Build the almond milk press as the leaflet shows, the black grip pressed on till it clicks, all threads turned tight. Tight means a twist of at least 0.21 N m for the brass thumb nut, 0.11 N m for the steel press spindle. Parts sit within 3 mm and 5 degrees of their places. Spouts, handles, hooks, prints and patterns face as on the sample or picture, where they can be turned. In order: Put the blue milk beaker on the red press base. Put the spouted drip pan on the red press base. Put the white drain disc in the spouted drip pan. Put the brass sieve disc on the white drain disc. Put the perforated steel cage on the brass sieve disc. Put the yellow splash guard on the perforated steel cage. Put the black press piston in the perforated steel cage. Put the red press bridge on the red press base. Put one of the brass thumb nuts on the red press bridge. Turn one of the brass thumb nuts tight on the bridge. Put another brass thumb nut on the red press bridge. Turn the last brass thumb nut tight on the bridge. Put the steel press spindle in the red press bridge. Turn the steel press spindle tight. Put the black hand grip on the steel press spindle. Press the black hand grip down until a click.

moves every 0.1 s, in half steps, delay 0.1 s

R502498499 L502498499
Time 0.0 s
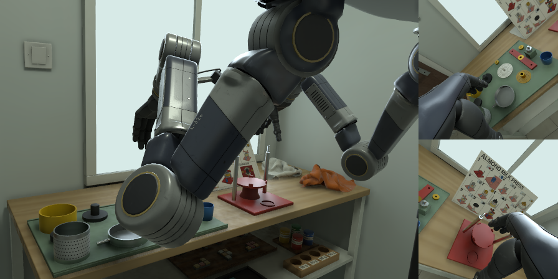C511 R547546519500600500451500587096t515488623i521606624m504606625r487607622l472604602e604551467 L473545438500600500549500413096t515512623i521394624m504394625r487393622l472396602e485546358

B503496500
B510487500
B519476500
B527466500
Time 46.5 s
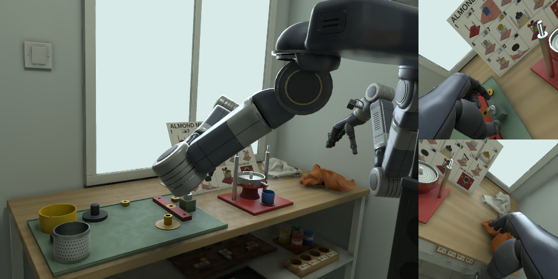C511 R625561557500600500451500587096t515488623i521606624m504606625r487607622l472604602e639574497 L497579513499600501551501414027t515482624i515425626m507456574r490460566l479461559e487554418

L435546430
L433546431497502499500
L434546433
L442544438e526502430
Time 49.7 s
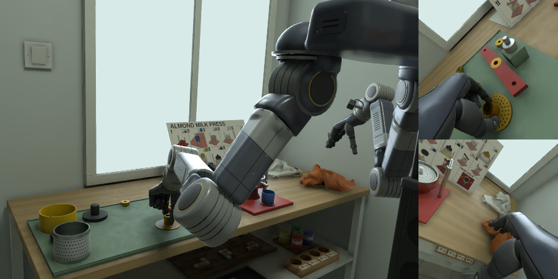C511 R625560557500600500451500587096t515488623i521606624m504606625r487607622l472604602e639574497 L474607489500600500550500413013t515474624i515435626m507456574r490460566l479461559e501561389

Lt500496500i500502499
L501500497t500498500i501505499
Lt500493498i501510497m500500499r500499499l500500499
Lt501488496i502515495m500500497r500500497l501500497
Lt501485496i502516495
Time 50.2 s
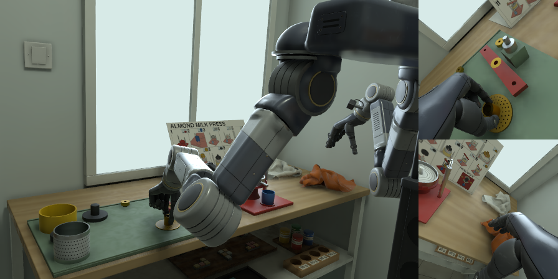C511 R625560557500600500451500587096t515488623i521606624m504606625r487607622l472604602e639574497 L474607489500600500549500413010t515473624i515439626m507456573r490460565l479461559e501561389

L504492500m500500497r500500497l501499497
L510478502t501487497i502512496m500500497r500500497l501500497
L521466508t501492498i502508498m500500497l500500498
L538460516t500493498i501507498m500500497r500500497l500500498
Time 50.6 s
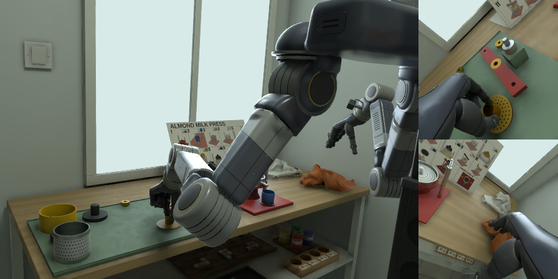C511 R625560557500600500451500587096t515488623i521606624m504606625r487607622l472604602e639574497 L474606489500600500550500413009t515472624i515440626m507456570r491460562l479460555e501560389

L557458525m500500497e490504526
L573460533500502500500t501491498i501509497m500500497r499499498l500499498e490508537
L584464538t501489498i502511497m500500497r499499498e494514551
L588468542t501487497i502512496m500500497e496516561
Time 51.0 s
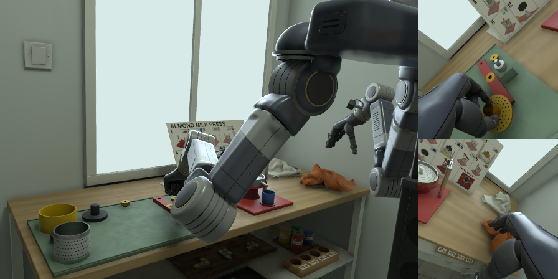C511 R625560557500600500451500587096t515488623i521606624m504606625r487607622l472604602e639574497 L488596496500600500549500413010t515473624i516439626m507456566r490460559l479460553e499563397

L589470544t501486496i502513495m500499498r500499498l500499499e495512570
L589470544t501485496i502515495e495508579
L586470547r500499499l500499499e494504586
L587470549r500499499e495498594
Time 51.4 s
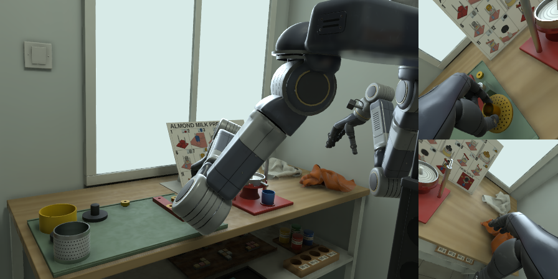C511 R625560557500600500451500587096t515488623i521606624m504606625r487607622l472604602e639574497 L505591505500600500549500413010t515472624i516439626m507455563r490459557l478459552e498564409

L585470550500502500500e498490599
L582468554e502484604
L579468557e508476608
L578468560e516470607
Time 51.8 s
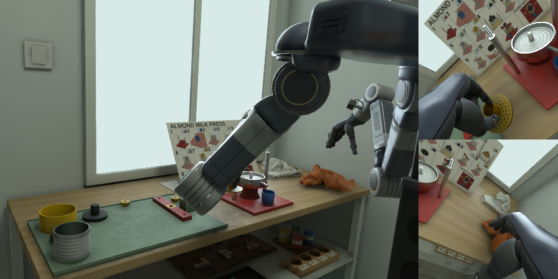C511 R625561557500600500451500587096t515488623i521606624m504606625r487607622l472604602e639574497 L526583518500600500548500413010t516472624i515439626m507455563r490458556l478458551e498561437

L574466564e523464603
L568464566e527460597
L558468573502502499500
L546474580
